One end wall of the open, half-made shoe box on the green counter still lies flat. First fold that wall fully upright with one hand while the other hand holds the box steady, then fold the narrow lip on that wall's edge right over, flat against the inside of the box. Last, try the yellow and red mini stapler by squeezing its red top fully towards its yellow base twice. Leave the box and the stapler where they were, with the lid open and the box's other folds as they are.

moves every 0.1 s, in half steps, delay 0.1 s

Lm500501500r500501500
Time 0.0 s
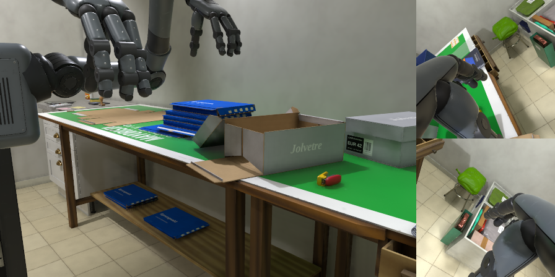C512 R470505354500600499566500425096t517487622i529606624m506607625r482607621e368475350 L501490459501600500435501576096t517513622i529394623m506393625r482393621e452505532

L516506507500502500500t500495502i499506501m500506500r501506500
L542516518502504499500t500489502i499511501m500512500r501512500
L567526527503506496500i499511501m500512500r501512500
L581534530503508496500t500489500i499512500m500512500r501512500
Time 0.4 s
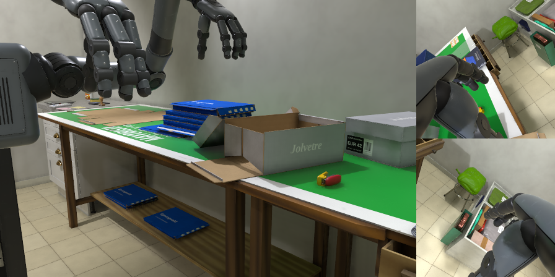C512 R469505353500600499566499425096t517487622i529606624m506607625r482607621e368475350 L507492462501600500436501577087t517505624i528403625m506402625r483402621e452506532

L586538535503508496500t500490500i499512500m500512500r501512500
L586540535503508494500t500490500i499511500m500512500r501512500
Re500500500 L585544533503508494500t500488500i499511500m500512500r501512500e504484495
L585546533504508495500t500489500i499512500m500512500r501512500
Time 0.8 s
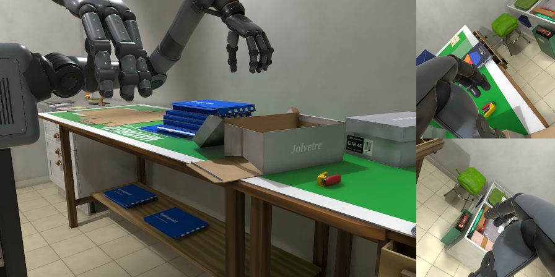C512 R470505354500600499566499425096t517487622i529606624m506607625r482607621e368475350 L526501469504600502441501581061t517493624i527417625m506416625r484417621e453505531

L582550532504508495500t500491500i499510500m500507500r500505500
L579552531503508494500t500491500i499505500m500505500r500505500
L577558531502508495500t500497499i500503499r500503500
L574562530502508495500t501484497i499511498m500507499
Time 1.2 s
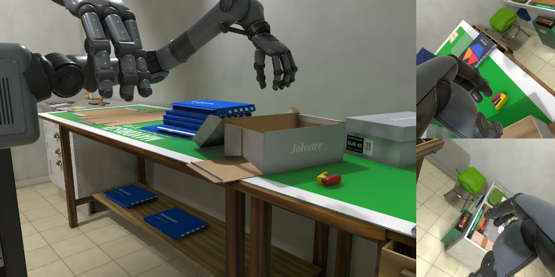C512 R470505354500600499566499424096t517487622i529606624m506607625r482607621e368475350 L544512476507600505446500584039t517481624i526427625m506426625r485425621e455500529

L565562526502508495500t500498500i500501500m500502500e519468476
L555560520502508495500t500490498i500504499m500503499e518470474
L549556518503506494500t499505501i501494501m500498500e518480471
L541552516502504495500e520502475
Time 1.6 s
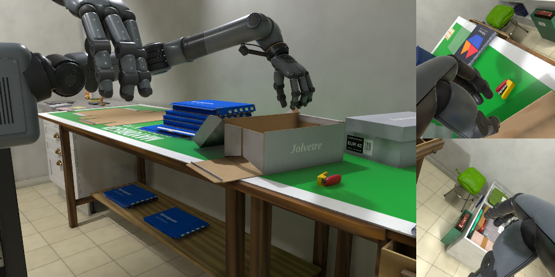C512 R470505354500600499566499424096t517487622i529606624m506607625r482607621e368475350 L558526481510599506452500588026t517473622i525432624m506430624r485428621e459494523

L531546510500504496500
L515530503501504497500i500499500
L505512502
hold
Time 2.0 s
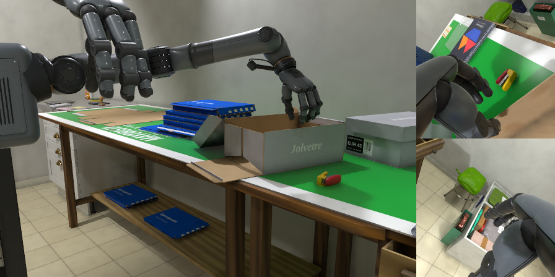C512 R470505354500600499566500425096t517487622i529606624m506607625r482607621e368475350 L564534484512599506454500589034t516478623i526428625m506428624r485428621e463497519

hold
L499498498
hold
R495512512501496497500t500502501i500499501m500499500r500499500 L498512497t500498500i500501500r500501500
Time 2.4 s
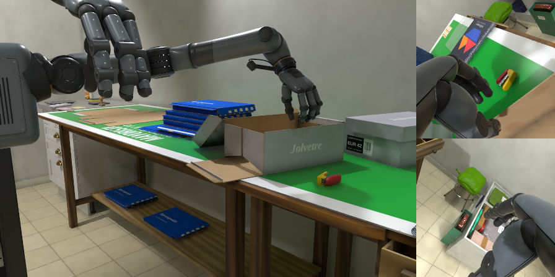C512 R470505354500600499566500425096t517487622i529606624m506607625r482607621e368475350 L564534484513599506454500589034t516478623i526428624m506428624r485428621e463497519

R487534530501488490500t500507502i500496501m500498500 L494534490500502500500t501493499i500503500m500501500
R478554547501480486500t500501500i500499500m500499500r500497500 L493550488500504500500t500496500i500504500m500504500r500504500
R473568558502474483500t500509502i500494502m500495500 L496556493t501490498i500505499m500503500
R472574566503472480500i500496502 L499554498t500501500i500501500m500501500r500502500
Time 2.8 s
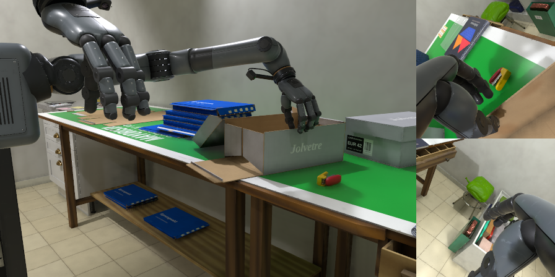C512 R467514361508600500573494432096t517491623i529603624m506606625r482605621e363479345 L563542482512599506456500590027t517474623i525431624m506430624r485430621e463499520

R473576570504472479500t500504501i500497501r500499500 L498544501t500499501i500503501m500504501r500504500
R473578570505474481500t500498500m500497500r500496500 L498528501t500495499i500504500m500502500r500505500e499504503
R473578567504474482500t500501500m500499500 Lt502479493i499512496m500506498r500505500
R476576568503472480500t500500499m500498500r500499500 Lt500500501i500503500m500502500r500502500
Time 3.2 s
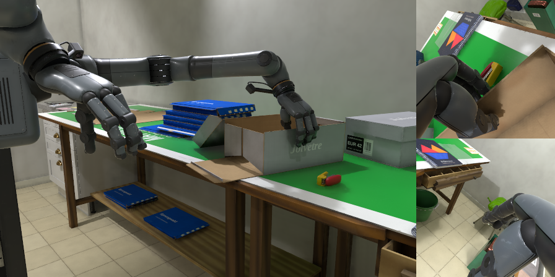C512 R462531377522597506584484449088t517495624i528597626m506601625r483601621e355488338 L563551482513599506456500590018t517469623i525436624m506433624r486435621e462503521

R477576570504472479500t500502500i500502499r500497500 Lt499507502i500501501m500504501r500505500
R479576569505472481500t500512502i500497501m500495501r500496500 L500500500i500499502r500505500
R482578570504472482500t500501500i500501499m500496500 Li500503500m500505500r500505500
R483578571503472480500t500501499m500496500r500496500 Lt500502500i500505500m500506500r500506500
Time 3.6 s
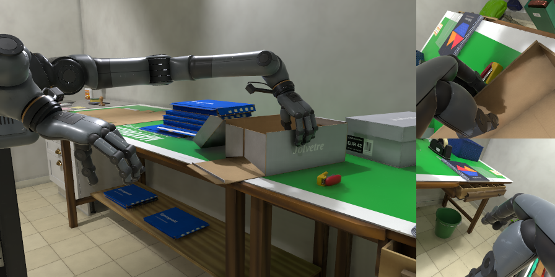C512 R457548392535593514590471467078t517502625i528595627m506597625r483597621e351498335 L563550482513599506456500590017t516472624i525439625m506438625r486440621e462503521

R483576571504472479500i500503498 Lm500506500r500505500
R485576572504472479500t500500499i500500499m500497500r500496500 L494498497i500504500m500505500r501506500
R488576573503472480500t500501500i500498499m500497500e492600518 L482498492i500505500m500506500r500501500
R491570567503474480500t500503500i500496500m500496500r500496500e470638533 L470500487i500505500m500505500
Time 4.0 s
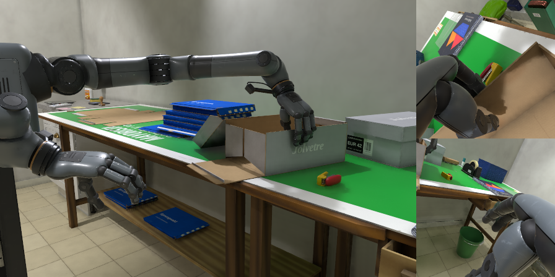C512 R455564408544586525590458486078t517500624i528596625m506594625r483593621e350514336 L562550481513599506456500590012t516472623i524444625m506444625r487446622e462502521

R495560558502478483500i500496500e452658550 L460500481t501488497i500505498m500503498r500503499e474494531
R498552549503482485500i500499500m500499500r500497500e452636558 L452500476500498500500t503473491i499512494m500506496r500504498e469508535
R502556554504482482500t500513500i499493500m500496499r500497500e468604561 L445500476t505462483i499518490m500509494r500506497
R507564567503476480500t500502500i500498500m500497500e487578560 L438500471i499517490m500509495r500505498
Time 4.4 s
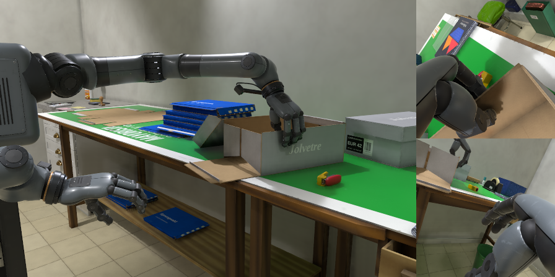C512 R454577422549580534585447500072t517503624i528593625m506591625r484590621e343543345 L553551477513599507455500589000t517463621i524450623m506449623r487448620e457501527

R512568576503474480500t500502500i500496500m500496500r500497500e511554558 L433500466498498501500t505469484i498519490m500511494
R520566578504474479500t500500499i500499500m500499500r500496500e535534551 L432500464t505469484
R532560578504472479500t500511500i500494500m500497500e565512546 L432500464
R546550575503472480500t500502500i500496500m500497500e592486547 L433500466501498502500t506469484
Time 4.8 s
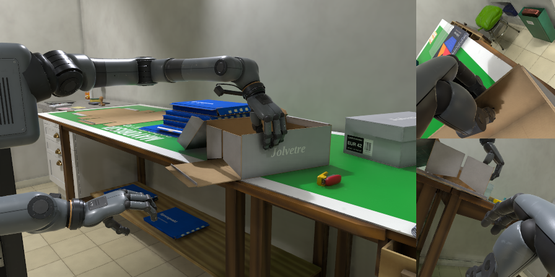C512 R458592439553571546574435515063t517509623i527588625m506587624r484586621e345556357 L538551470513599506454501589000t516462621i524450623m506449623r487448621e448504536

R557534565502474483500i500496500m500496500r500498500e608464550 L442500470
R565516546503480485500t500503500i500498500m500498500e606452551 L455500477
R546506529503486489500t500499500e575462541 L473500485
R521500509t500499500 L488500495
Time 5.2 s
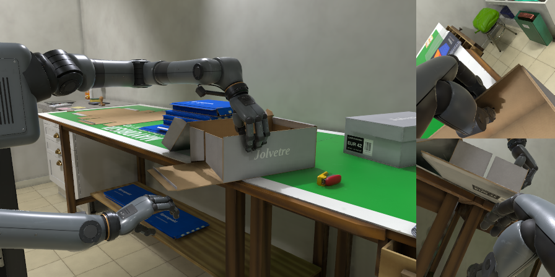C512 R470598453552563557562426527054t517513624i527583625m506584624r484584621e366550368 L527551464513599507454500589000t517462621i524450623m506449623r487448621e443506540

R504498500
hold
Lt505469485m500510495
Lt502485494i499509496m500505498r500502499
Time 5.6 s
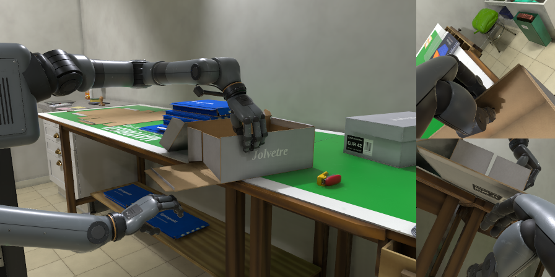C512 R471598453552563558561425527056t517511624i527583625m506584624r484584621e370548371 L526551464512599507454500589000t517462621i524450623m506449623r487448621e442506540

Lt500501500i500499500m500500499r500499500
Lm500499500
L500500500t500501500i500498500m500498500r500498500
Lt500501500i500498500m500498500r500498500
R500500500 Lt500502500i500497500m500497500r500496500
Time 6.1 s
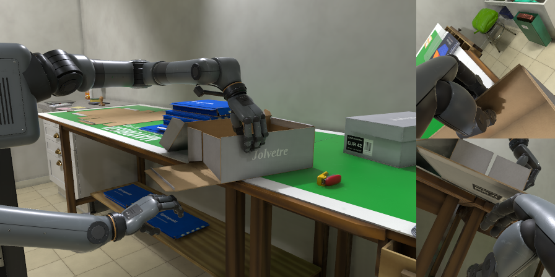C512 R471598453552563558561425527056t517511624i527583625m506584624r484584621e370548371 L526551464512599507453500589001t516465622i524448623m506447624r487446621e443506540

Lt500506500i501492500m500492500r499492500
Lt500506501i501492501m500492501r499492500
Lt500503501i501493501
Lt500499501
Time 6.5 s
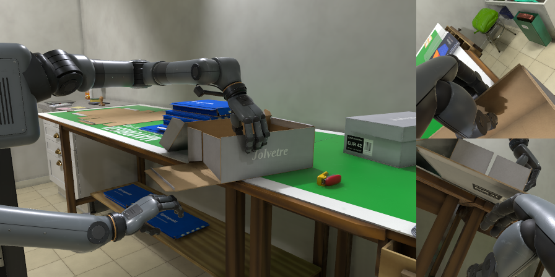C512 R471598453552563558561425527056t517511624i527583625m506584624r484584621e370548371 L526551464512599507453500588014t516470622i525440624m506439624r486439621e443506540

L518500508m500499500
L546500520t500500501m500501500
L546500520t500496500i500504500m500505500r500504500
L522500511
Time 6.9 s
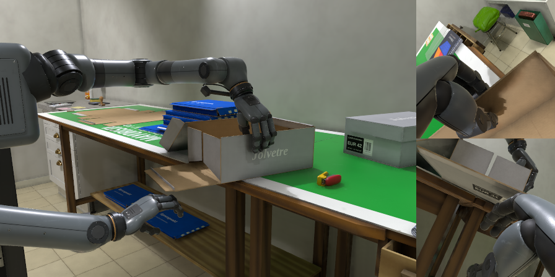C512 R471598453552563558561425527056t517511624i527583625m506584624r484584621e370548371 L532551466512599507453500588015t516469623i525438624m506439624r486437621e445505539

Lt500495500i500504500m500505500r500504500
L498496501t500496500i500504500m500505500r500504500
Lt500496500i500504500m500505500r500504500
Lt500498500i500505500m500505500r500504500
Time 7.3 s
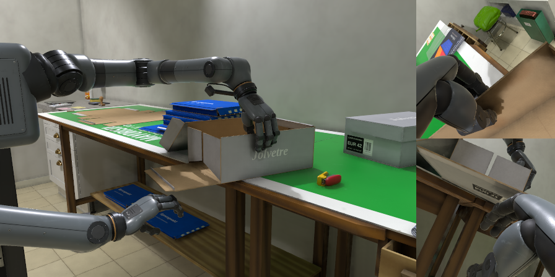C512 R471598453552563558561425527056t517511624i527583625m506584624r484584621e370548371 L534550467512599507453500589004t516465624i524443625m506445625r486443621e446505538

Lt500501500i500505500m500503500r500505500
Lt502485495i499507497m500504498r501506500
Lt504470486i499514492m500507495
Lt506461479i499518489m500510493r500506497
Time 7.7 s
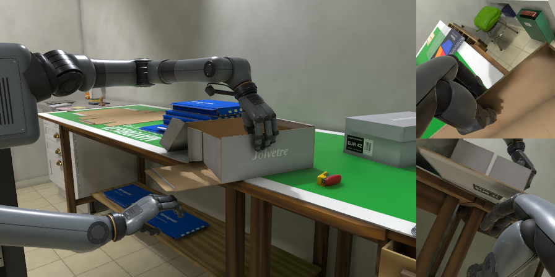C512 R471598453552563558561425527056t517511624i527583625m506584624r484584621e370548371 L534550467512599507454500589000t516463623i524449624m506448625r487448621e446505538

L494500497t506464480r501508496
L482500492m500512494
L470498487r501507497
L463498482
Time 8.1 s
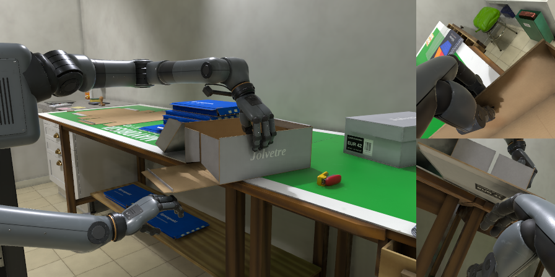C512 R471598453552563558561425527056t517511624i527583625m506584624r484584621e370548371 L531551466512599507454500589000t516461622i524448623m506448624r487448621e445505538

L468498484
L484500493
L497500499
hold
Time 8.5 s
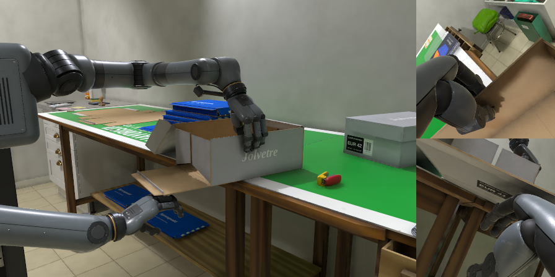C512 R471598453552563558561425527056t517511624i527583625m506584624r484584621e370548371 L526551464513599507454500589000t516460622i524448623m506448624r487448621e443507540

hold
R496472497497500499500
R492430498496502497500e494476460
R491404496495504498500e485478453
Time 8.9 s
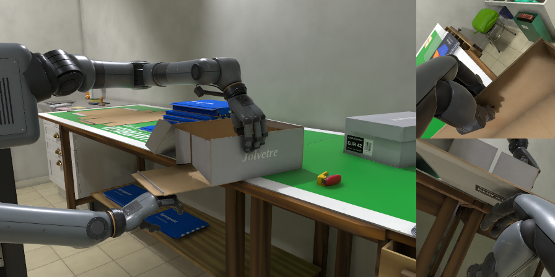C512 R471593453552563557561425527056t517511624i527583625m506584624r484583621e370547369 L526551464512599507454500589000t516460622i524448623m506448624r487448621e443507540

R492400498492506498500
R499404503489506497500
R512404509489506497500
R527412515489508497500
